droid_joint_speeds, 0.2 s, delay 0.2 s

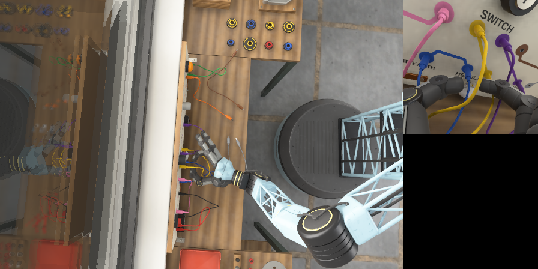R joints -37 88 -17 95 47 -65 80, 823 117 99, 93 -28 -23, -17 -91 39, 20, tips 0 -23 158, 30 125 157, 0 20 160, -30 124 157. Torso joints 806. Base. Camera 792 120 1467, 0 -9 -100, -100 -3 1

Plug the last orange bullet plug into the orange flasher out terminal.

[0.01, 0.01, 0.00, -0.01, -0.01, 0.01, 0.00, 0.90, 0.000, -0.016, 0.004, 0.000, 0.005, -0.005, 0.000, 0.017, 0.012, 0.000, 0.015, -0.010, 0.000, 0.000, 0.000, 0.00]
